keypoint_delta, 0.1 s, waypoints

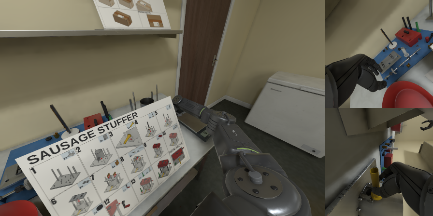R -42 505 618, -46 71 54, -76 1 -65, 7, tips 12 26 105, 13 53 105, 5 38 53, -9 36 47, -18 35 43. L -478 272 100, 0 100 0, 60 0 -80, 24, tips 13 -21 104, 18 -57 105, 3 -58 105, -10 -58 102, -23 -60 92. Base. Head -37 35. Camera 581, 0 58 82, 100 0 0

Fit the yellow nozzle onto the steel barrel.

R499503503494500496505500505t501512496i502489496m500500500r500500500l501499501 L501499500496501503502501496t500500500i500500500m500500500r500500500l500500500 B500499500 E502499
